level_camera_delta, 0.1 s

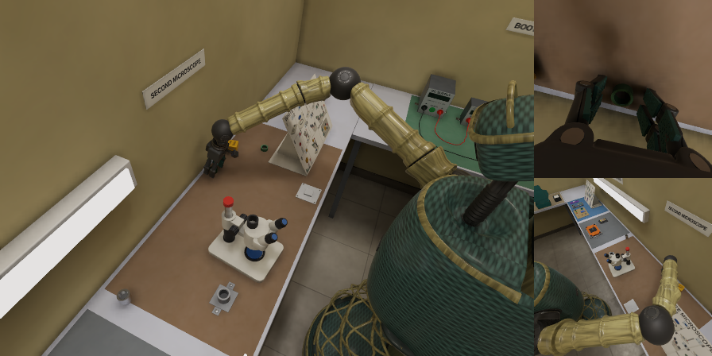R -162 993 997, -21 97 10, -41 1 -91, 62. Base. Camera 1020, 5 72 69, 100 -7 0

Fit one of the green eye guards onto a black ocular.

R500500500500500500465 B500500500
